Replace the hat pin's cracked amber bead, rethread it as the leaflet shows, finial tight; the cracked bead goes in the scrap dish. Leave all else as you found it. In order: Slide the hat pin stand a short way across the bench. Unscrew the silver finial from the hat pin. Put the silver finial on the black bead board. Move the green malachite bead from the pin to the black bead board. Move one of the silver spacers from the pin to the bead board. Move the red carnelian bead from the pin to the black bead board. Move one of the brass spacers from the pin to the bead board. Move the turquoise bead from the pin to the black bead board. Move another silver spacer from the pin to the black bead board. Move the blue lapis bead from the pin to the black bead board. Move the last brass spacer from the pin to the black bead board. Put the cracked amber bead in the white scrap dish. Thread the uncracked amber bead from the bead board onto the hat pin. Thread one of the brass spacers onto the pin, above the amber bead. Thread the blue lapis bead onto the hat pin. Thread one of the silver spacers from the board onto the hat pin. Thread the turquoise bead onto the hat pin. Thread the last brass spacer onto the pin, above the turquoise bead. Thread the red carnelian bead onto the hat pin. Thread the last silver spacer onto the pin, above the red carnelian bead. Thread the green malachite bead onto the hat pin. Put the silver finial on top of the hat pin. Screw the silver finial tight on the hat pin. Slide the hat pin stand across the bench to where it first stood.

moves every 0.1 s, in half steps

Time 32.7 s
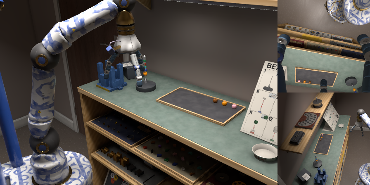C525 R487596501500600500456500590142t500418647i571541647m429541647e417576499

hold
B502499500
B508497500
B516494500
B524492500
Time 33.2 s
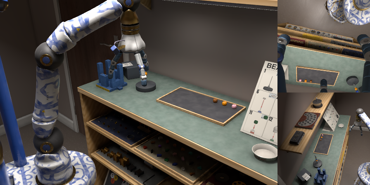C525 R492596502500600500456500590142t500418647i571541647m429541647e421576499

B530489500
B535487500
B540485500
B543484499
B545484499
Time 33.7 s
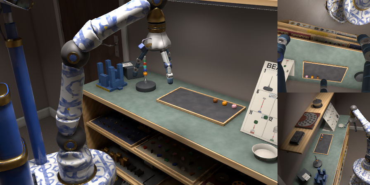C525 R512596503500600500456500590142t500418647i571541647m429541647e442576501

B545484500
B544484500
B541485500
B536487500
B531489500
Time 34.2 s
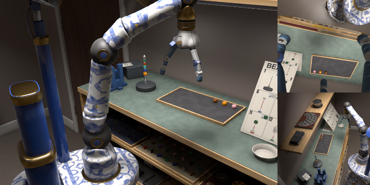C525 R538596506500600500456500590142t500418647i571541647m429541647e467576504

B525491500
B517494500
B509497500
hold
hold
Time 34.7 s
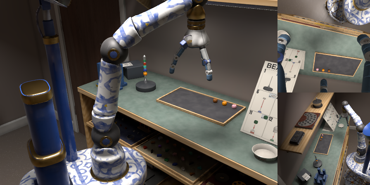C525 R545596507500600500456500590142t500418647i571541647m429541647e475576505

hold
hold
R500496500
R500488500e500488500
R500476500e498474500
R500464500e498464500
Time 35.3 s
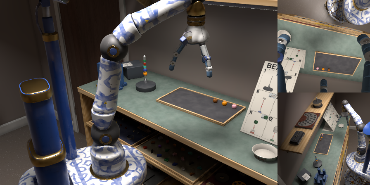C525 R545592507500600500456500590142t500418647i571541647m429541647e475573505

R500454500e504460500
R500448500e506460500
R500452500e506460500
R500458500e502460500
R500462500e498460500
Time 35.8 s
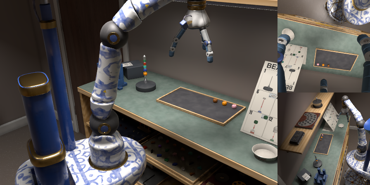C525 R545580507500600500456500590142t500418647i571541647m429541647e476562505

R500462498e498460500
R500460500e500460500
R500460500e500460500
R500460500e500460500
R500460500e500460500
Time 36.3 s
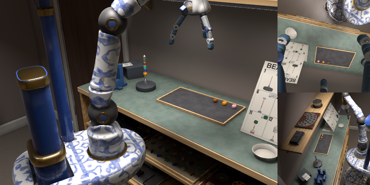C525 R545568507500600500456500590142t500418647i571541647m429541647e476551505

R500460500e500460500
R500460500e500460500
R500460500e498460500
R500464500e498458500
R500470500e492458499
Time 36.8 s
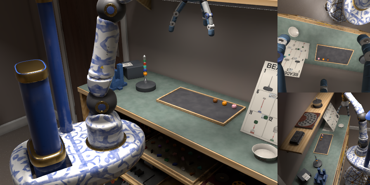C525 R545558507500600500456500590142t500418647i571541647m429541647e476539505

R500482500e492470499
hold
R500498500
hold
hold
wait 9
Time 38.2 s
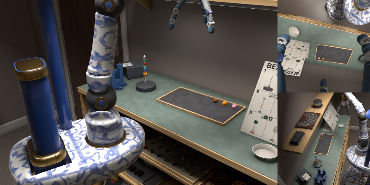C525 R545556507500600500456500590142t500418647i571541647m429541647e475536505

R493512514500490500500t500501500i499500500m501500500
R486526531500480500500t500507500i494497500m506497500
R474542552500476500500t500512500i490494500m510494500
R469554566500476500500t500511500i491494500m509494500
R465560572500476500500t500509499i491495499m509495499
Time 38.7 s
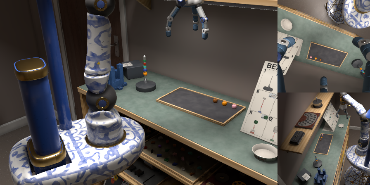C525 R540566517500600500442500581125t500429647i561535647m439535647e466535505

R465562574500476500500t500506500i491495500m509495500
R464562576502476500500t500505500i490495500m510495500
R467562574502476500500t500505500i490494500m510494500
R465562574502476500500t500507500i492495500m508495500
R465562574502476500500t500508500i496498500m504498500
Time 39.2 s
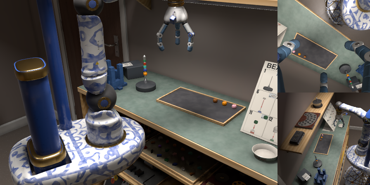C525 R530584538500600500424500565098t500439647i547527647m453527647e458534504

R465562574502476500500t500508500i498499500m502499500
R467560574502476500500t500500501i494497499m506497499
R465562574500476500500t500511500i479488497m521488497
R465562574500476498500t500501500i501500500m499500500
R467562574502476498500t500502499i506503500m494503500
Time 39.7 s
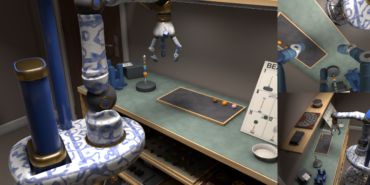C525 R520601559500600499411501546071t500450647i534520646m465520646e459534506

R467562574502476500500
R467562574502478500500i504503500m496503500
R466564576502476500500
R467562574502476500500
R469562574502476500500
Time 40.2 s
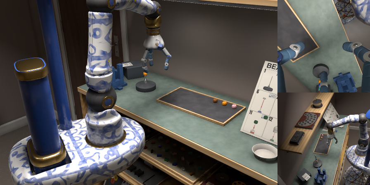C525 R511619579500600499403501525088t500448646i545526646m455526646e468535514

R474564576502476500500
R486564577502476500500
R506564577502476500500
R527564576504476500500
R545560569504476500500
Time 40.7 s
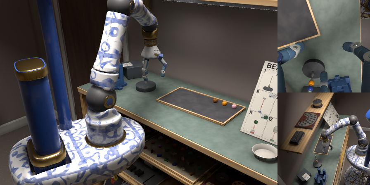C525 R509638601500600499400500501088t500448646i545526646m455526646e484543531

R554552560502476500500
R549540546502476498500
R536526529502478498500
R519510513502488498500
R510502505
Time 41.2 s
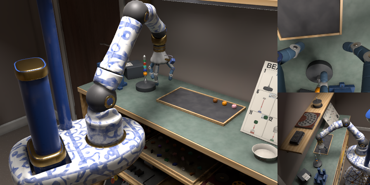C525 R519647611500600499402499482088t500448646i545526646m455526646e495552541

hold
hold
hold
hold
R509506517
R517514539
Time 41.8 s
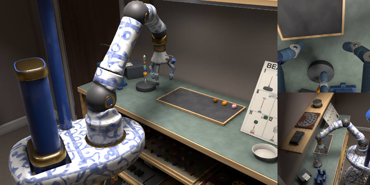C525 R520648613500600500402500482088t500448646i545526646m455526646e496553542

R529524564
R534530581
R524534586
R504536583
R483534573
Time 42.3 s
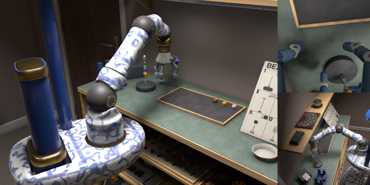C525 R526656634499600499402499482088t500448646i545526646m455526646e502571560

R470534560
R471538538
R479542519
R480528505502498500500
R478512498
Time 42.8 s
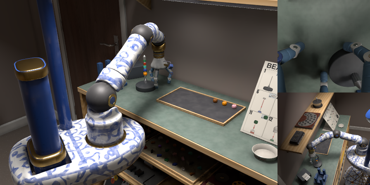C525 R519666643500600499402500482088t500448646i545526646m455526646e499580567

R486504497
R496500500
hold
hold
R492500493
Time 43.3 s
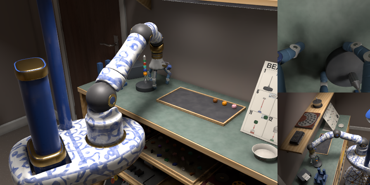C525 R517666643500600500402500481088t500448646i545526646m455526646e499579567

R487500487
R479498480
R470498472i500501500
R462498467
R459498463m510513501
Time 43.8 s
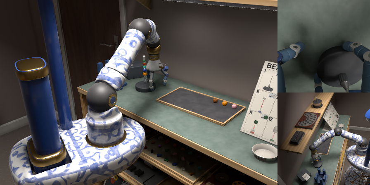C525 R512666638500600500401500483092t500448646i545525646m444514645e497572563

R459498461m513515501
R461500461m514514501
R461500463m516513500
R462498465i498502501m517513500
R468498472i497503501m518513500
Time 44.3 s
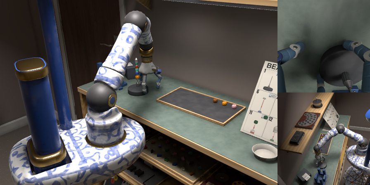C525 R503666629500600501401501483093t500448646i548525647m447522646e493563558

R476500478m518511499
R485500485i494502500m518508499
Ri493502500m519508499
Ri492502500m520508499
Rm521508498
R496498496t500503500i495502500m513506500
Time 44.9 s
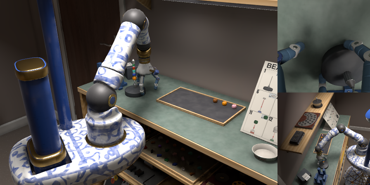C525 R500666627500600500401500483093t500448646i549526647m449525646e492562557

R502494496t500508500i492498500m512500500
R512486499t500512495i489496499m513497500
R520474501t500512492m512497500
R522462502t500511489i489495494m512497499
R516446503t500512490i489495489m511496493
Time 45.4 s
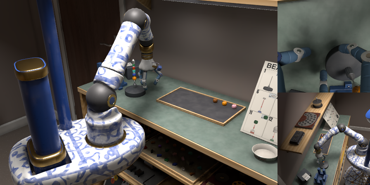C525 R504659627500600500402500482064t500465637i535520643m461522646e493561555

R506434502500500500500t500509494i489494487m511495489
R500430496i490495492m511494488
R499430492i491495496m510494492
R495430486i493496499m509494496
R494432477t500502500m507496499
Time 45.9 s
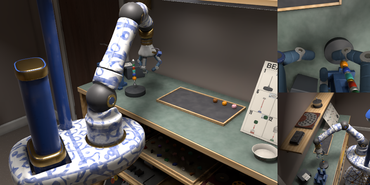C525 R504640625500600500402500482036t500473633i521513633m477513633e490554549

R492436469t500504500
R488440465t500497500i496498498m503498498
R489442461t500504497i490494495m510494495
R487440461t500501500i499499500m501499500
R480442466t500507498i496497498m505497498
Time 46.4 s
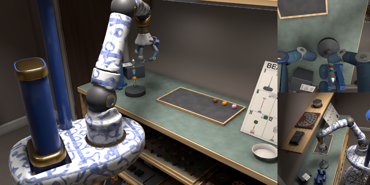C525 R501623615500600501402500482024t500476632i515509631m484509631e484545537

R471446480t500502502i505503503m496503503
R459460507t500501501
R452478531
R453490543
R461496541
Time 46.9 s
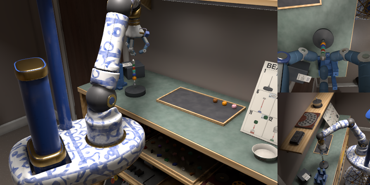C525 R489615620500600500402500481028t500478633i519511633m481511633e481545538

R472500528m499500500
R483500519
R491500509
hold
hold
hold
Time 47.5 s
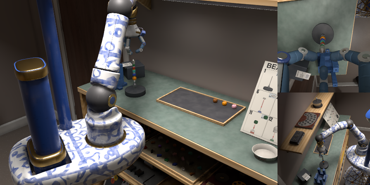C525 R486615623500600500402500481029t500478633i519511633m480511633e480547542

hold
R500500500500544500500
R500502500500588500500
R500506502500602500500
R500508500500602500500
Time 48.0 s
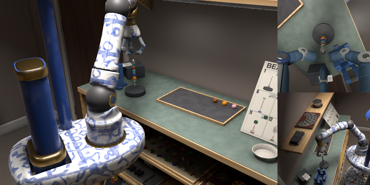C525 R486616624500600500410500543029t500478633i519511633m480511633e478546543

R500508500500602500500
R500510502500602500500
R500512502500600500500
R500514500500600500500
R500512500500602498500
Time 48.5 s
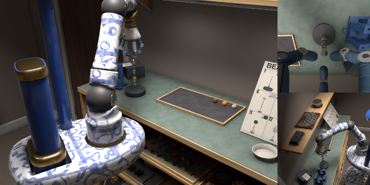C525 R485620624500600500485500599029t500478633i519511633m480511633e475546544

R500512502500602498500
R500512502500602500500
R500512500500602500500
R500512498500602500500
R500510500502600500500
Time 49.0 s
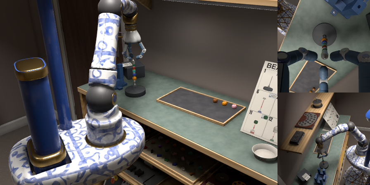C525 R485623624500600499574501567029t500478633i519511633m480511633e471546545

R500510500502602500500
R500510500500602500500
R502510500500602500500
R502510500500602498500
R500510498500602498500
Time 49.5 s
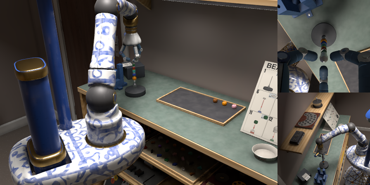C525 R486626624500600500597500475029t500478633i519511633m480511633e468547547

R498510498500602500500
R500508500500602500500
R502506500500602498500
R500504500500600498500
R498504500500594500500
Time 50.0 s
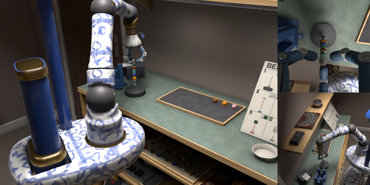C525 R485628624500600500534500406029t500478633i519511633m480511633e464547548

R500502500502558500500
hold
hold
hold
Rt500503500i497498500m503499500
Rt500505500i496497500m505497500
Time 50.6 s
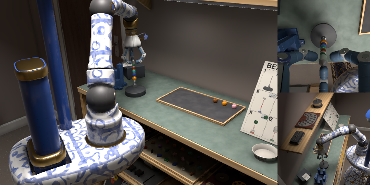C525 R486628624500600500518500402026t500479633i518511633m482511633e463547548

Rt500505500i495497500
Rt500504500i495497500m505497500
Rt500504500i495497500m505497500
Rt500499500i495497500m505497500
Rt500500499i499499499m501499499
Rt500505496i493496494m507496494
